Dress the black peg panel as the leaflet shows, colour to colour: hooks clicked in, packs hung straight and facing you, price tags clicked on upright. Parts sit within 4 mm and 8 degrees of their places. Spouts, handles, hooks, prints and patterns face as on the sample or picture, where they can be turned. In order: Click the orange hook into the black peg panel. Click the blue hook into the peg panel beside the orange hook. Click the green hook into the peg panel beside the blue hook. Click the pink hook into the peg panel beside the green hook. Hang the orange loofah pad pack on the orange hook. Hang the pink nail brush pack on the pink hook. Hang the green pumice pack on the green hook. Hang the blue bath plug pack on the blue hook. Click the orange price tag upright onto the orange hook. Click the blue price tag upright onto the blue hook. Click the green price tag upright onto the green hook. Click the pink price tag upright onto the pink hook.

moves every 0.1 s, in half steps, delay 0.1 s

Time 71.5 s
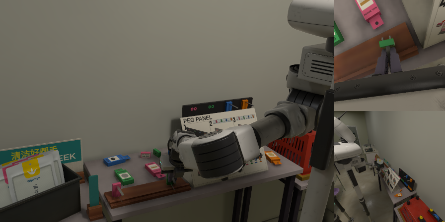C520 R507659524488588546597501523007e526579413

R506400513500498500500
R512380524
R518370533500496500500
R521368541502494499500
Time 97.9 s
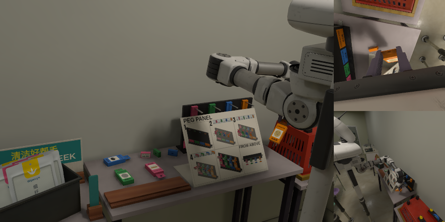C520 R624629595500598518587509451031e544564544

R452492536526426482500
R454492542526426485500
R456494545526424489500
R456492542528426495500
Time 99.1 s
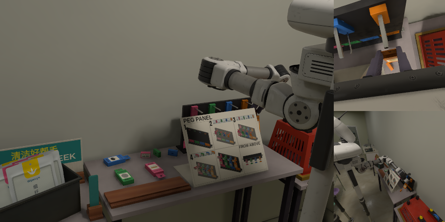C520 R602628619477586546590501543031e541566542

hold
R494502509507500503500
R491504518515500507500
R488506525518500509500
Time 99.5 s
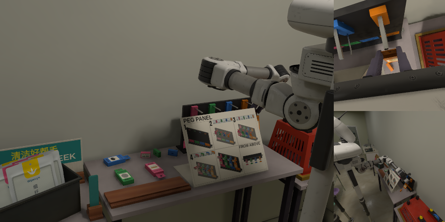C520 R601628620476584548590501543031e541566542

R488504525521500510500
R488504525520498508500
R490504524518500509500
R490504521516500509500
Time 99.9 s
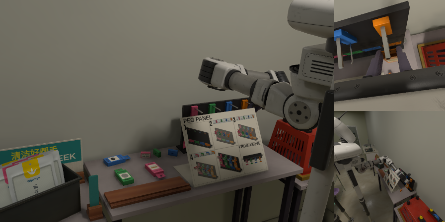C520 R598629626470574560590501544031e541567542

R491502518515500507500
R495500511511500505500
R498500504
hold
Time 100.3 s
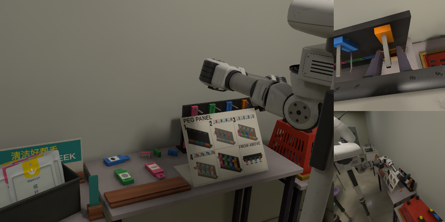C520 R597630628467568565590501544031e542567543

hold
R500500500500500500516
hold
hold
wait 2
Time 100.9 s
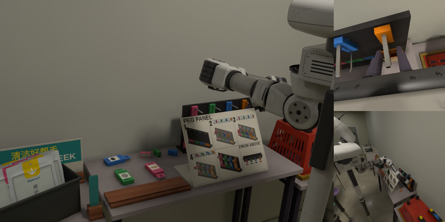C520 R597630628467568565590501544045e542567543

hold
R505490489
R512470472
R523446450497506500500
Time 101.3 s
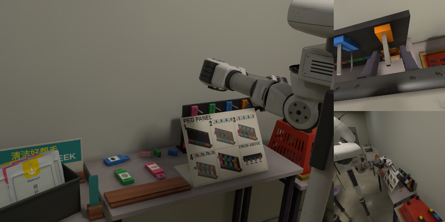C520 R598627626467568566590501544047e541566542

R529426429492514499500
R520422413483530497500
R497428405473550497500
R465444405466564500500
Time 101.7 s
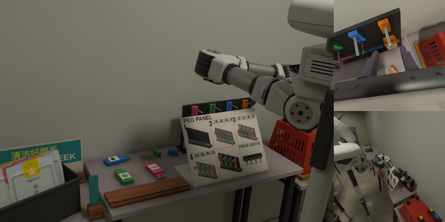C520 R602613610481576563597504525047e532556533

R439458406463568504500
R420470407463568506500
R409476407462570509500
R402480408464570511500
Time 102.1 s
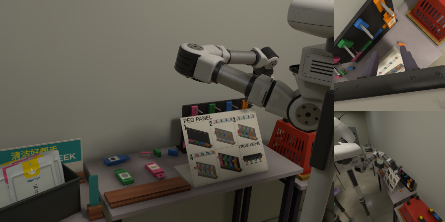C520 R587606590503590544597508476047e516551506

R399486407466570514500
R397492404468568517500e472510407
R395498402469568522500e478510416
R394504401472568527500
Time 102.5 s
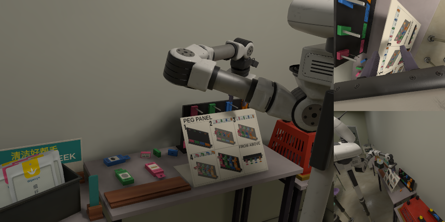C520 R567604571507598520574508433047e509552486

R393512402476570529500
R393516402481570533500
R394522403482568534500
R397528408486568536500
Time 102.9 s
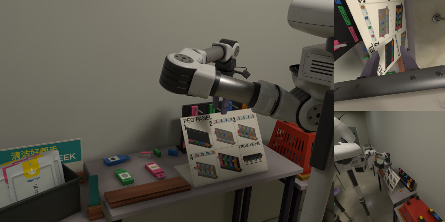C520 R543608549489599505527508404047e508552468

R400536416490568538500
R404548428495570538500
R407558440499570537500
R414570457504568537500
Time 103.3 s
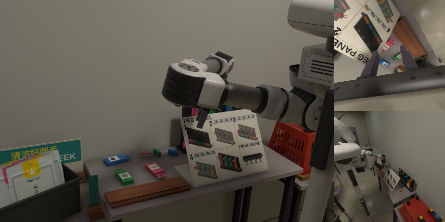C520 R526616536470595511483506402047e511555445

R423582473508568536500
R432596489514568534500
R439608503520570532500
R446612513521568530500
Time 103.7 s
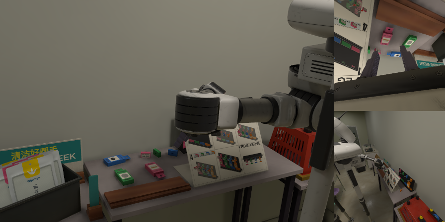C520 R511635533459584536438503421047e518566425

R451614517521564530500
R462604512518552522500
R479588505512532514500e528578471
R490558502505514507500e523574481
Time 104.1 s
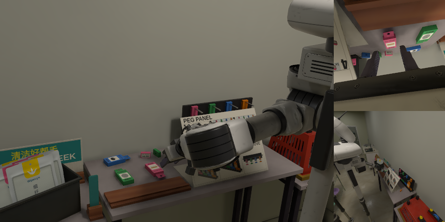C520 R503656535464573558414499449047e524580416

Re514548493
R498506501
hold
hold
R494512512
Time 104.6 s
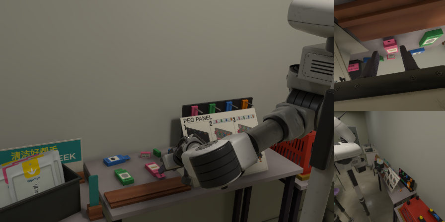C520 R503660535465573559413498450047e526587415

R487526524
R483536531
R483538531
R485536530
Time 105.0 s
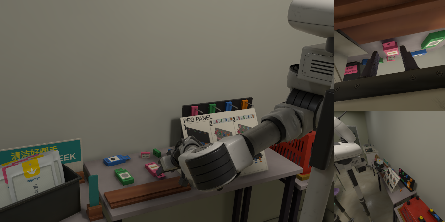C520 R500665539465573559413498450047e523592421

R486532525
R491520516
R496508505
hold
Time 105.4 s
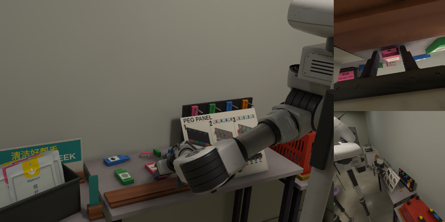C520 R498670544465573559413498450047e522596425

R500500497499500498481
hold
R500500500
hold
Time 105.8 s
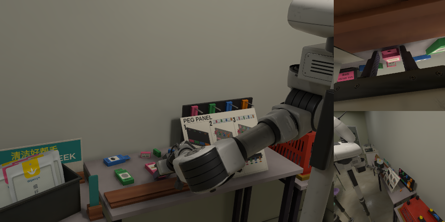C520 R498670544465573559413499450033e521595425

hold
hold
R498472501500498500496
R494440499499492498500
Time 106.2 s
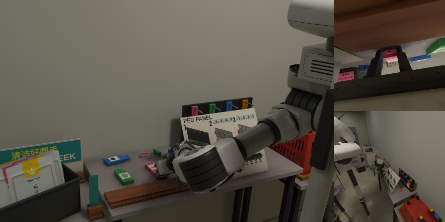C520 R498669544465573559413499450031e521594425

R482408498494474492500
R468396496491456484500
R458398495487440478500
R454410493486432476500
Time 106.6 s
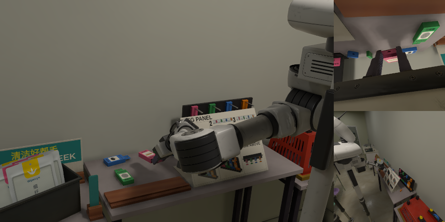C520 R491647543457581540435503424031e516582429

R455420495485428474500e465460568
R460426499485426474500e467464582
R468432510487426475500e468468588
R477440523490428475500
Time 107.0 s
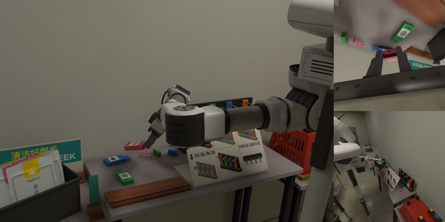C520 R484632544460591511482503402031e509573445

R491458540495428472500
R502466555499428471500
R517480571503428473500
R530488579509428474500
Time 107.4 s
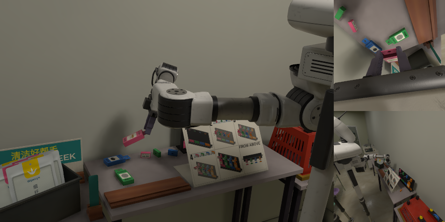C520 R486625556477597495533503406031e506572466

R543488580513428476500
R554482574518426477500
R564472568521426481500e504522541
R569468561525428483500
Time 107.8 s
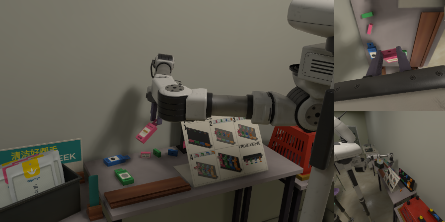C520 R496622569493600499571505430031e506575480

R572464555526428485500
R574462551527428486500
R575466545528426488500
R576470542528426491500
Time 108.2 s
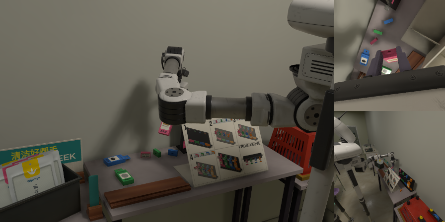C520 R513614581498598519598506481031e506578482

R576484535529426492500e503528500
R576500525528428495500e504532502
R571534511528430498500
R566562503526436502500
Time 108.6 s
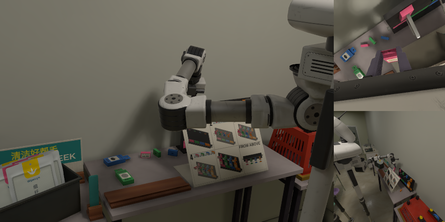C520 R526615585488594533597503525031e507584482

R557574504517458503500
R549566515
R548540523
R548516523
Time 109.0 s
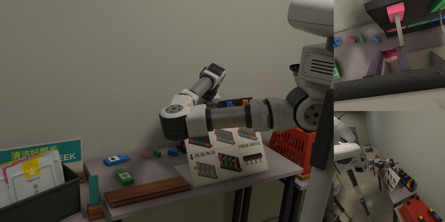C520 R538628588480591537590502543031e509591485

R532502514
hold
R500500500502500499500
hold
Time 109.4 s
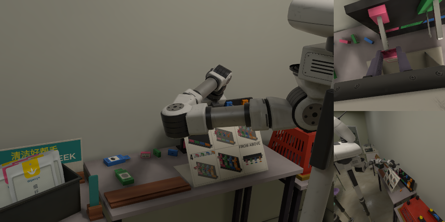C520 R540628590480591537590502543031e510591489

hold
R496500508497500500500
R493502515493500497500
R491504518
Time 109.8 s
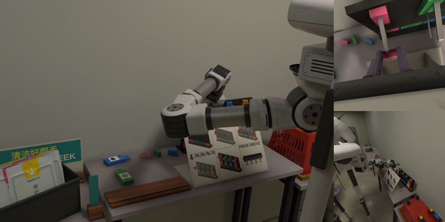C520 R539629591482592535590502543031e510591490

R491504518
R490504521503500500500
R490504521507500503500
R489504522511500505500
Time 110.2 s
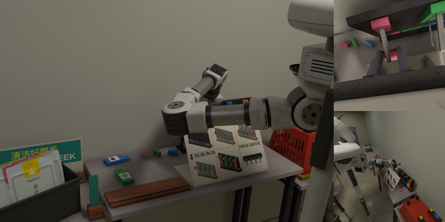C520 R538629595481591536590502543031e510591493

R490502521512500506500
R490502521513500508500
R491502518513500505500
R494502512509500503500
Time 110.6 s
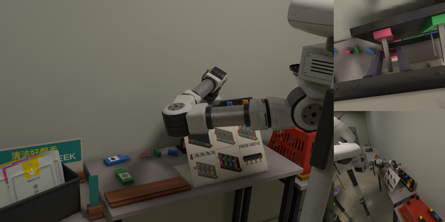C520 R535630600477586545590502543031e511593492

R498500504
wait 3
R500500500500500500517
hold
hold
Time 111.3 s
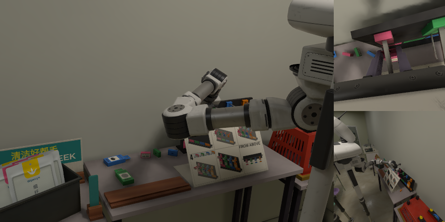C520 R535630600477586546590502543031e511593492

hold
hold
hold
R500500500497500500500
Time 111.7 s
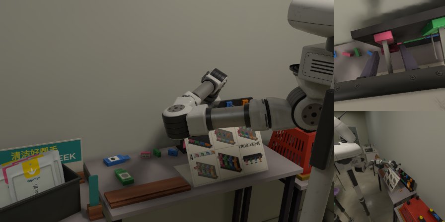C520 R535630600477586546590502543048e511593492

R500502500493500497500
R500504500488500494500
R498506501484500491500
R498508501480500489500
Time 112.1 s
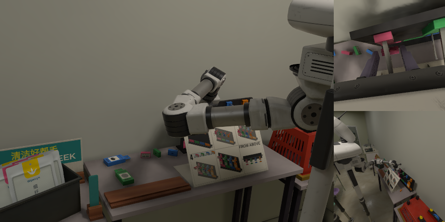C520 R535631600480590539590501543048e511592494

R500508500479500490500
R500506500482500491500
R500504500485500493500
R500502500492500496500
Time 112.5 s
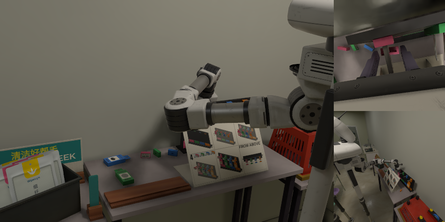C520 R535632600486595528590501543048e512590499

hold
hold
hold
hold
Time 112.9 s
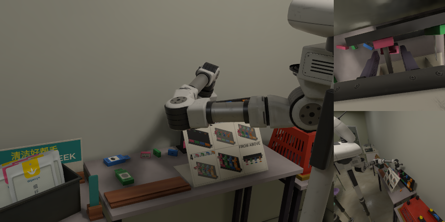C520 R535632600487596526590501543048e512589500

hold
R500502503500504500500
R498502504500506500500
R499502506498508501500
R498500504498508501500
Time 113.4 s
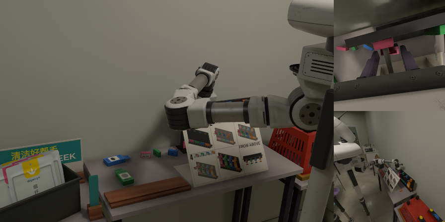C520 R535632601487596527591501540048e512589500

R500500503
R498500501
hold
R500500500500500500480
hold
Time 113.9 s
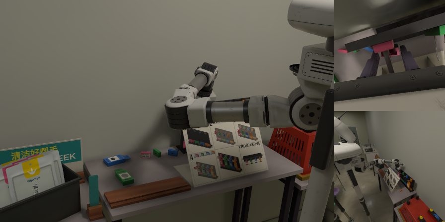C520 R535632601488596526593502538048e512589501

hold
hold
hold
hold
hold
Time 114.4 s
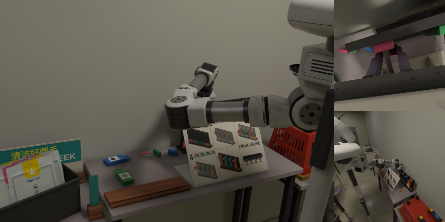C520 R535632601488596526593502538031e512589501

R500500500500500500495
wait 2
R502498499500492500500
R502498496502486499500
R503498493502482499500
R501498494500484500500
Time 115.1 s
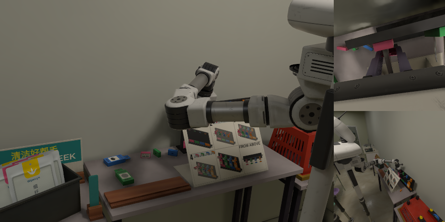C520 R535632600486596526589501546031e512589500

R500498497500490500500
hold
hold
R500500500500500500517
hold
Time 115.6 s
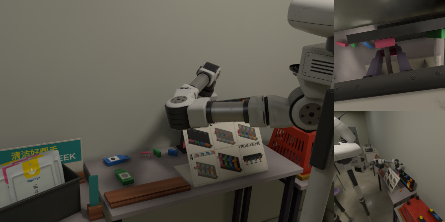C520 R535632600485595526587501549031e513589501

hold
hold
hold
hold
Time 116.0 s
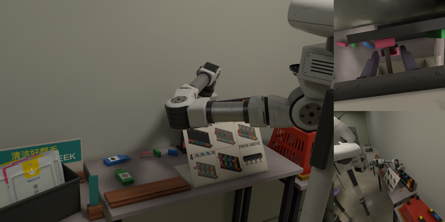C520 R535632600485595525587501549048e513589501

R502496499
R502474496
R503444491500500500509
R505412479
R503398466496500498500e490460490
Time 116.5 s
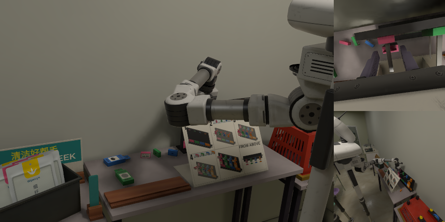C520 R536622598485595526587501549048e511584500

R475418447493500497500e486468469
R442454431491500494500
R413492424491500494500
R399516429491500494500
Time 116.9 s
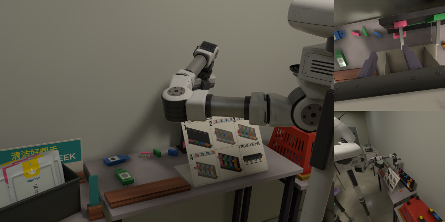C520 R527610585488597521587501549057e508580490

R398536430489500495500
R399544429489500495500
R404552428491500497500e498526431
R406558429491500497500e501528436
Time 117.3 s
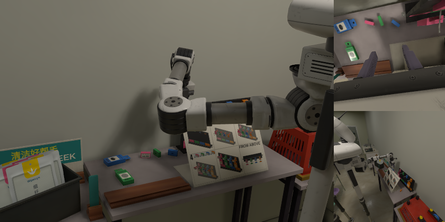C520 R506619571491599514587501549057e506584475

R410564431492500496500e504530443
R413566431492500496500e506528449
R415572430491500497500
R414572433491500497500
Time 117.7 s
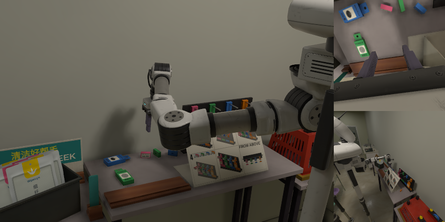C520 R486634555495600507588501548057e508590464

R415576437489500495500
R416578439491500494500
R421582443492500496500
R429580447493500497500
